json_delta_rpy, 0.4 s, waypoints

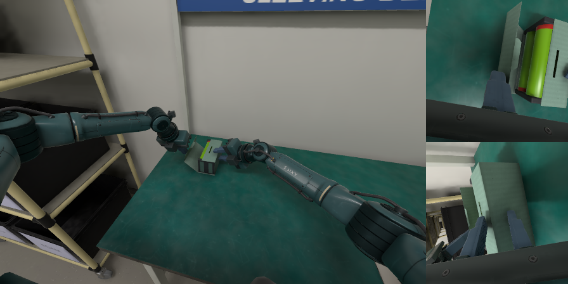R 634 131 826, 38 78 -50, 0 -54 -84, 32. L 606 268 838, 43 -15 -89, -4 -99 15, 0. Base. Head 15 36. Camera 114 22 1273, 78 20 -59, 25 -97 0

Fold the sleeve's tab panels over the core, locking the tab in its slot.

{"right": {"position": {"x": 0.5, "y": 0.2, "z": -0.9}, "rotation": {"roll": -0.1, "pitch": 0.1, "yaw": 0.0}}, "left": {"position": {"x": 0.4, "y": -33.6, "z": 16.0}, "rotation": {"roll": 11.8, "pitch": -0.1, "yaw": 0.0}}, "base": {"forward": -0.1, "left": 0.2, "turn_left": 0.0}}
